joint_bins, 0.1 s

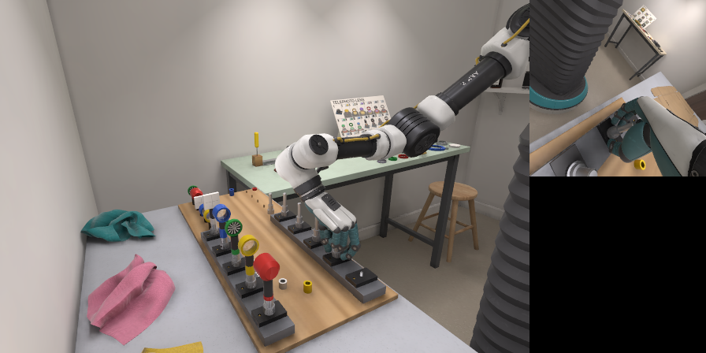R joints 33 32 58 63 -107 -106, 442 -409 62, 1 1 -100, -10 99 0, 26, tips 15 27 124, 24 67 125, 7 67 125, -10 41 66, -22 39 59. Torso joints 442. Base. Camera 979 -102 459, -67 -66 -34, -69 72 -4

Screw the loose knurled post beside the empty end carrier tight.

130 128 125 127 127 126 67 128 128 128 128 128 128 128 128 128 128 128 128 128 128 128 128 128 128 128
